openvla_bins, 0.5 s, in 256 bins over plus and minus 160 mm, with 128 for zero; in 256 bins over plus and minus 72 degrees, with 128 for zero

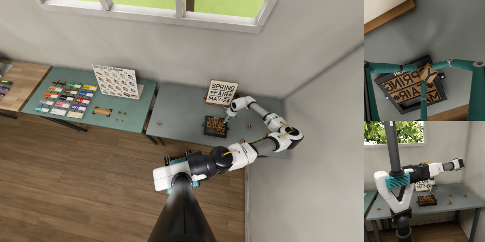R 418 -18 1157, 2 37 93, 44 83 -34, 43, tips 0 -26 171, 25 13 172, -25 13 172. Base. Camera 1124, -1 -36 -93

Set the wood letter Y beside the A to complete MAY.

60 190 112 128 103 63 41 128 128 128 128 128 128 128 128 128 128 128 128
